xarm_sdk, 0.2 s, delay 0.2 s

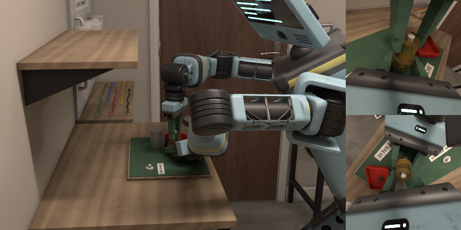R 521 31 934, 0 1 -100, 22 98 1, 37. L 521 32 884, 68 -63 -38, -68 -73 -1, 49. Base. Camera 248 1393 1423, 19 -94 -29, -98 -20 0
right.set_servo_cartesian([521.4, 31.5, 934.4, 179.7, -0.1, 167.4])
right.set_gripper_position(286)
left.set_servo_cartesian([520.7, 32.0, 884.1, -179.2, -67.9, -43.8])
left.set_gripper_position(380)
base.move(0.0, 0.0, 0.0)

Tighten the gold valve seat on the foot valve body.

right.set_servo_cartesian([521.4, 31.5, 934.4, 180.1, -0.3, 116.2])
right.set_gripper_position(209)
left.set_servo_cartesian([520.7, 31.8, 884.2, -179.2, -67.9, -43.7])
left.set_gripper_position(305)
base.move(0.0, -0.2, 0.0)
